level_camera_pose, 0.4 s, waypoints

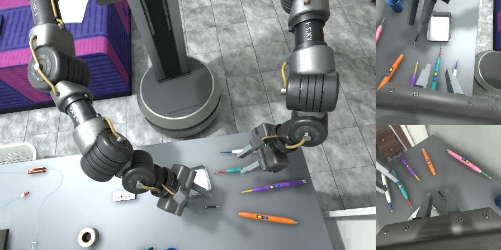R -21 648 53, 67 69 -26, -36 0 -93, 31. L 90 643 153, -55 81 -19, -12 15 98, 36. Camera 699, -9 92 39, 99 10 0
R495662263567569474464500407031 L522661288445581481488515598036

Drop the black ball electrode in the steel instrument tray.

L538650301444581482488514598050
